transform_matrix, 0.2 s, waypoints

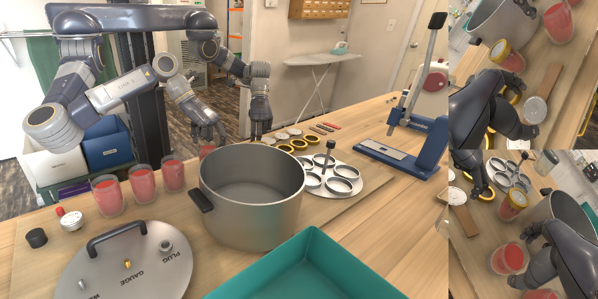R 418 27 110, 0 0 -100, 86 52 0, 68, tips 15 5 125, 24 88 125, 7 88 125, -10 40 66, -22 39 59. L 390 235 59, -1 0 -100, -83 56 1, 69, tips 15 -5 125, 24 -88 126, 6 -88 125, -10 -40 66, -21 -39 60. Base. Camera 966 -279 450, -72 48 -50, 55 83 0
right matrix: -0.516 0.856 0.001 0.418 0.856 0.516 0.002 0.027 0.001 0.002 -1.000 0.110; gripper: 0.068; thumb: 0.015 0.005 0.125; index: 0.024 0.088 0.125; middle: 0.007 0.088 0.125; ring: -0.010 0.040 0.066; little: -0.022 0.039 0.059
left matrix: -0.565 -0.825 -0.012 0.390 -0.825 0.565 0.002 0.235 0.005 0.011 -1.000 0.059; gripper: 0.069; thumb: 0.015 -0.005 0.125; index: 0.024 -0.088 0.126; middle: 0.006 -0.088 0.125; ring: -0.010 -0.040 0.066; little: -0.021 -0.039 0.060
base: 0.000 0.000 0.000

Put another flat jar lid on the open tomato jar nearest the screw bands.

right index: 0.024 0.089 0.125; little: -0.021 0.039 0.059
left matrix: -0.566 -0.825 -0.012 0.390 -0.825 0.566 0.005 0.235 0.003 0.013 -1.000 0.060; thumb: 0.015 -0.005 0.124; middle: 0.006 -0.089 0.125; ring: -0.010 -0.040 0.065
